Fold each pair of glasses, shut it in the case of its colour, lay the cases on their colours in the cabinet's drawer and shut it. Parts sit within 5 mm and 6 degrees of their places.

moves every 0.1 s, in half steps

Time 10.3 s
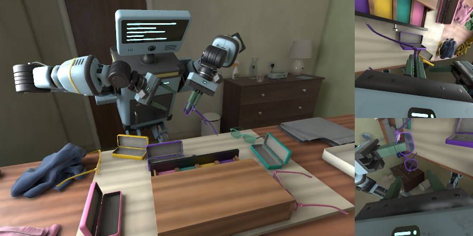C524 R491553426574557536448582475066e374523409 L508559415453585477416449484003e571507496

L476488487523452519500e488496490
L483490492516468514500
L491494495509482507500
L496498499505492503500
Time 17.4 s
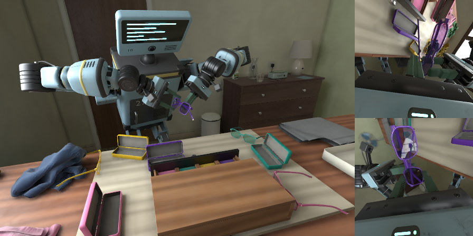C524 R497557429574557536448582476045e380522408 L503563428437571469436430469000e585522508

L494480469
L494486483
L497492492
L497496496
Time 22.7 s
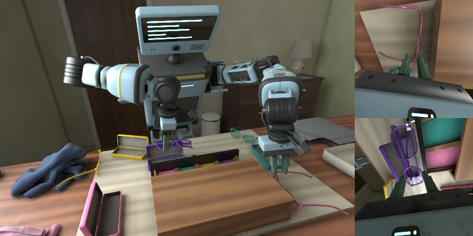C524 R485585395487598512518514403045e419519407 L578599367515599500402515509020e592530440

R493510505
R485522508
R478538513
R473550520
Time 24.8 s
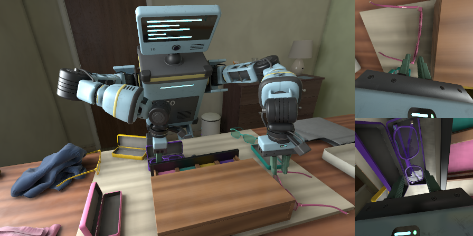C524 R476607401486598512518514403053e411529406 L578599367515599500402515509020e592530440

R502486498
R506472497500500500460
R508458499495500495460
R511452505490500489461
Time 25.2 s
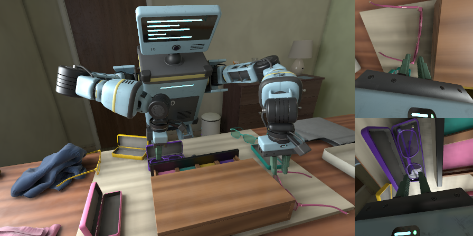C524 R477601401488599511519513403024e410526406 L578599367515599500402515509020e592530440

R512452512486500484500
R514456524485500482500
R510470541488500488500e478476515
R506486554495500493500e493478511
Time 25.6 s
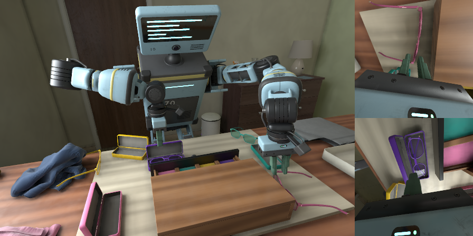C524 R479592408499600500520500402000e405521410 L578599367515599500402515509020e592530440

R505496548
R503498534500500500500
R501500518
R501500506
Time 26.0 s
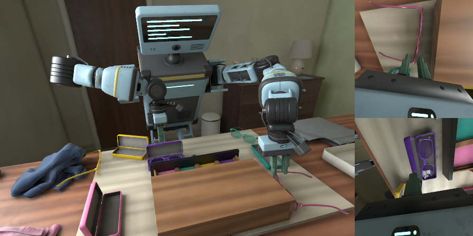C524 R480592414500600500519500402000e405519410 L578599367515599500402515509020e592530440

hold
hold
R500506500
R500512498
R500516498
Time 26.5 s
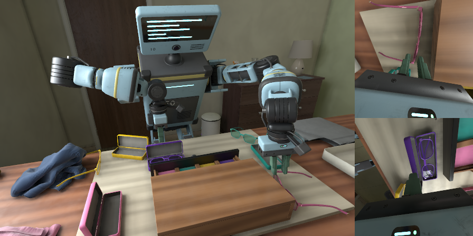C524 R480593414500600500520500402000e406519410 L578599367515599500402515509020e592530440

R499516496
R501512494
R502508488
R505506477
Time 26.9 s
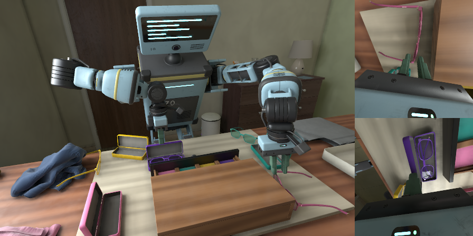C524 R480594413500600500520500402000e406520410 L578598368515599500402515509020e592530440

R505506467
R507506465
R507508465
R507512465
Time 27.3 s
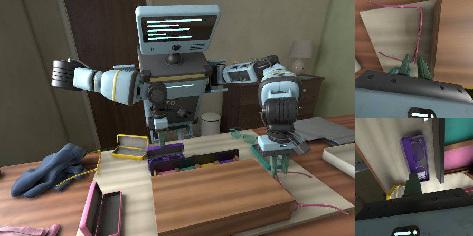C524 R481594407500600500520500402000e407522409 L578599368515599500402515509020e592530440

R505516467
R506518471e511508494
R505516477e512502496
R503496490
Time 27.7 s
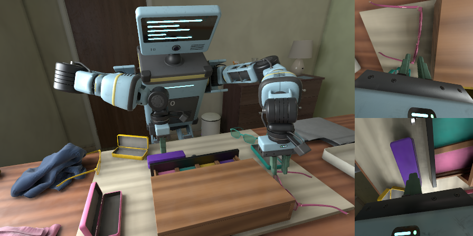C524 R483597399500600500520500402000e409523408 L578599367515599500402515509020e592530440

R500474500
R499466506
R497468506
R499482504
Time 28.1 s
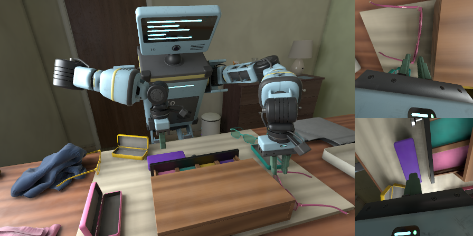C524 R482591400500600500520500402000e408520409 L578599367515599500402515509020e592530440

hold
hold
R500500500
L500502500
L500512500
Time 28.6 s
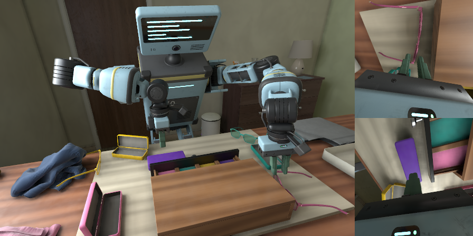C524 R482590400500600500520500402000e408520409 L578599367515599500402515509020e592530440

L500522500
R500500500 L500532500
L500536500
L500530500
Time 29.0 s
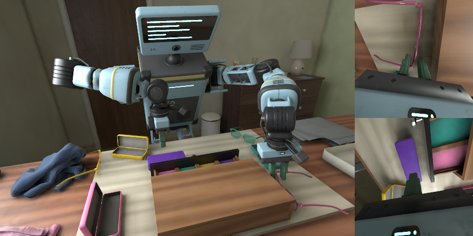C524 R482590400500600500520500402000e408520409 L578606367515599500402515509020e592533439

L500520500
L500510500
hold
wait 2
L500500500500500500494
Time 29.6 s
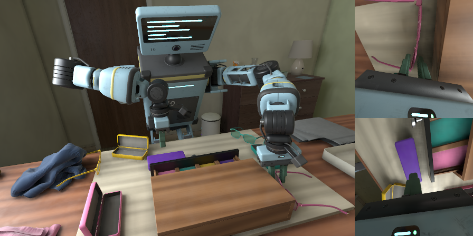C524 R482590400500600500520500402000e408520409 L578608367515599500402515509020e592535439

hold
L500500500500500500495
hold
L500500500500500500497
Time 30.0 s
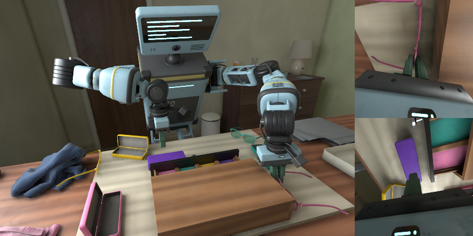C524 R482590400500600500520500402000e408520409 L578608367515599500402515509008e592535439

hold
L500500500500500500497
hold
R504496499502496498540 L500492500
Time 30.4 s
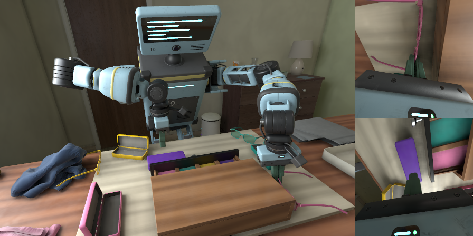C524 R482590400500600500520500402000e408520409 L578608367515599500402515509003e592535439

R510490497501488492540 L500476500500500500504
R517480492502472484540 L500450500e497466505
R529466488502456473540 L500422500e495454507
R536458485501444464537 L494406503
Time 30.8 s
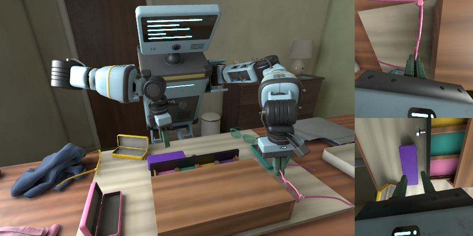C524 R486586399512599502538498408043e405522409 L578597367515599499402515509003e592529440

R538454485496440460500 L485408510501498504500
R542450482492440459500 L465416521498496512500
R542450484488440457500e486524500 L439438539497494521500
R542448484484440458500 L420454552495492525500
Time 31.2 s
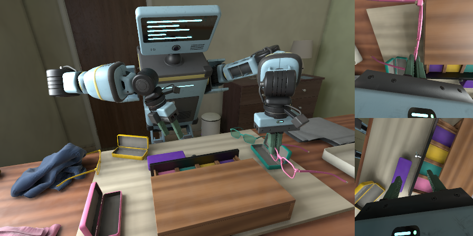C524 R495575395538592509571477434066e400528410 L570580372507600498400507507003e595520445

R540448484478442457500 L411462557496492529500
R540448482476446455500 L407464559497490533500
R540448482473448453500 L405464560497490533500
R540448482469452454500 L405464560497492533500
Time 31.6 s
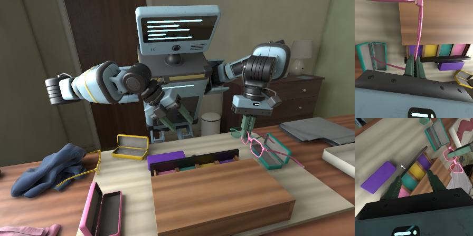C524 R504564392562577514578443472066e398535409 L551572385486599494401486500003e602516452

R538448485465454452500 L405464560497492533500e522486525
R535452487468462458500 L405462560499490533500
R525464488473474467500 L405462560499490533500
R515478492483484480500 L407462559499492533500
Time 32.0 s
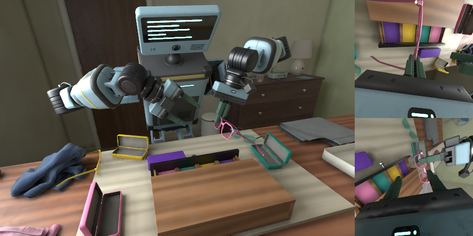C524 R510554389578560518560420508066e399543407 L530564398464593490407463494003e606513457

R508490497493492491500 L413464557499494533500
L428468546500494526500
L450478533501496518500
L470488518499498510500
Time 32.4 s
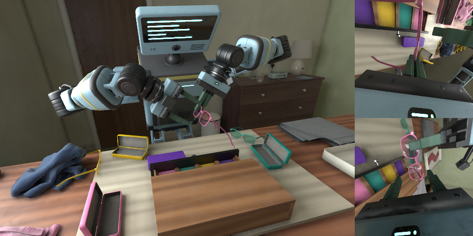C524 R511553388580557519556418513066e400544407 L515557408448584488416447491003e608512459

L489496506
L498498500500500502500
L500500500
hold
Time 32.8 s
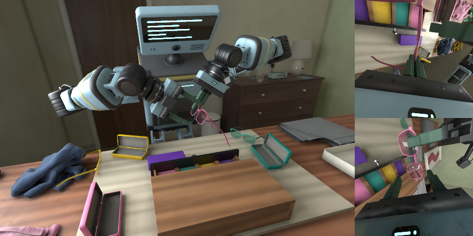C524 R511553388580558519556418513066e400544407 L514557408446583488417445490003e608512459

R506504501
R515508504498502498500
R525514505e510496497
R531516506
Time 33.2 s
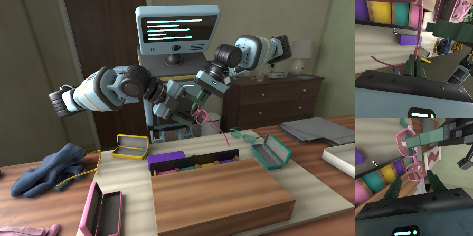C524 R514554389580557517556418513066e401544407 L514557408446583488417445491003e608512459

R529514504
R519514503
R510508503
hold
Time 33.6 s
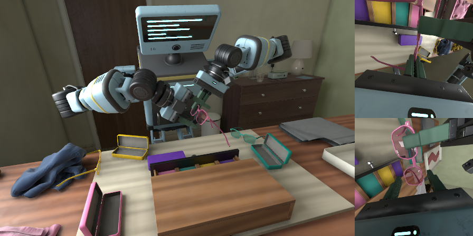C524 R519557390580557517556418513066e404544405 L514557408446583488417445491003e608512459

hold
R500500500500500498475
hold
hold
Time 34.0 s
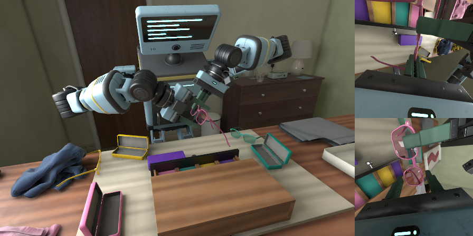C524 R519557390581557517555418513052e404545406 L514557408446583488417445491003e608512459

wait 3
R498498500500500500495
hold
hold
R500500500500500500500
hold
L500500500500500500515
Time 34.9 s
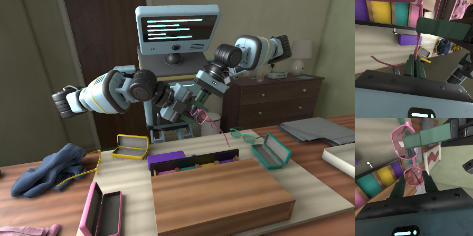C524 R519557390581557517555418513045e404545406 L514557408446583488417445491003e608512459

hold
L500500500
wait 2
L502498500
L506490501
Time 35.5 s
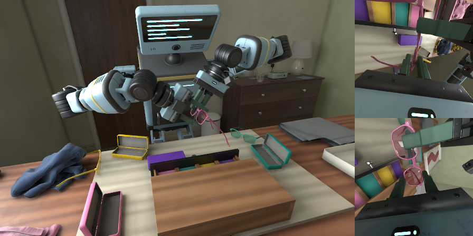C524 R519557390581557517555418513045e404545406 L514557408446583488417445491018e608512459

L517474504
L527464504500498502500
L532482498500496512500
L535510487501494522500
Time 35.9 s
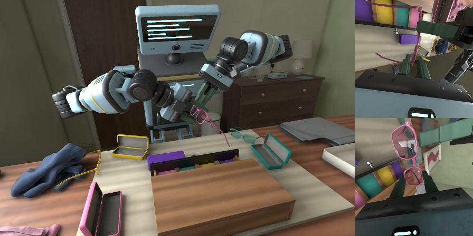C524 R519557390581557517555418513045e404545406 L519552409443581487419442490018e612513462

L535526477502492526500
L534524467501492524482
L531520447500496514500e512536496
L528518427e488522475
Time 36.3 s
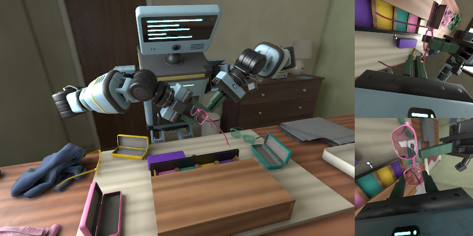C524 R519557390581557517555418513045e404545406 L526556401431571484430430486000e618523464

L529520415e477520463
L528520413500500500500e474522461
L521520430e475518465
L507518453
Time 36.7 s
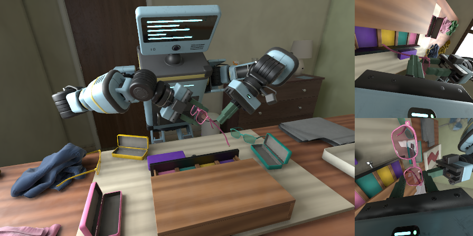C524 R519557390581557517555418513045e404545406 L531560386431571485431429486000e613528456

L491524479
L478526503
L476522532
L479508553
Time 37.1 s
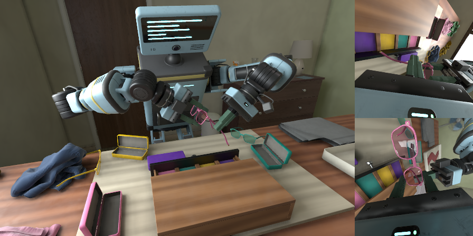C524 R519557390581557517555418513045e404545406 L529565383431571485430430486000e612529455

L476492560
L471482555
L467478541
L470478528
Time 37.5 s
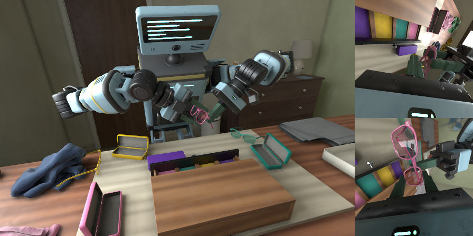C524 R519557390581557517555418513045e404545406 L523563395431571484430430486000e615526459

L476480517
L485486508
hold
L500498500
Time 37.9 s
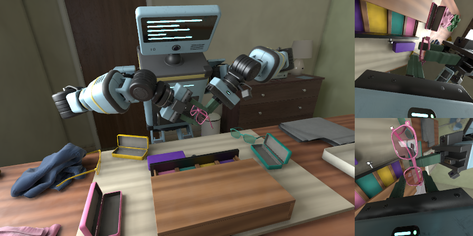C524 R519557390581557517555418513045e404545406 L519560398431571484430430486000e614523459

L508502503
L519502509
L532498524e525496531
L534492540
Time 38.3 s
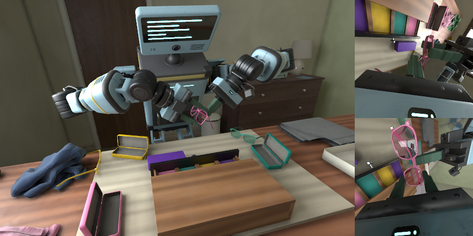C524 R519557390581557517555418513045e404545406 L523560400431571484430430486000e617524462

L520496560
L505504578
L494510588
L490510584
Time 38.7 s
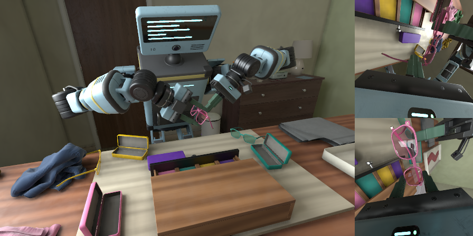C524 R519557390581557517555418513045e404545406 L525560415431571484430430486000e623523472

L484516559
L481522525
L485526492
L496526470
